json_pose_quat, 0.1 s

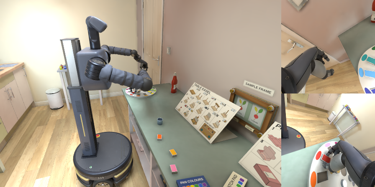R 309 187 34, 0 0 -100, -70 72 0, 14, tips 15 25 124, 15 64 126, 7 45 63, -10 43 56, -22 42 51. L 450 486 148, 0 0 -100, -95 -32 0, 19, tips 16 -23 125, 15 -70 126, 7 -43 74, -10 -40 66, -21 -39 60. Base. Camera 242 -1135 604, 9 91 -41, 99 -11 -2
{"right": {"position": [0.309, 0.187, 0.034], "rotation": [0.001, 0.376, -0.927, 0.001], "gripper": 0.014, "thumb": [0.015, 0.025, 0.124], "index": [0.015, 0.064, 0.126], "middle": [0.007, 0.045, 0.063], "ring": [-0.010, 0.043, 0.056], "little": [-0.022, 0.042, 0.051]}, "left": {"position": [0.450, 0.486, 0.148], "rotation": [0.001, -0.813, 0.582, -0.002], "gripper": 0.019, "thumb": [0.016, -0.023, 0.125], "index": [0.015, -0.070, 0.126], "middle": [0.007, -0.043, 0.074], "ring": [-0.010, -0.040, 0.066], "little": [-0.021, -0.039, 0.060]}, "base": [0.000, 0.000, 0.000]}

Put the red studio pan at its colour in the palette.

{"right": {"position": [0.310, 0.183, 0.049], "rotation": [0.001, 0.356, -0.935, 0.001], "gripper": 0.024, "thumb": [0.015, 0.018, 0.124], "index": [0.015, 0.074, 0.126], "middle": [0.007, 0.045, 0.065], "ring": [-0.010, 0.042, 0.058], "little": [-0.021, 0.041, 0.051]}, "left": {"rotation": [0.001, -0.814, 0.581, -0.001]}}
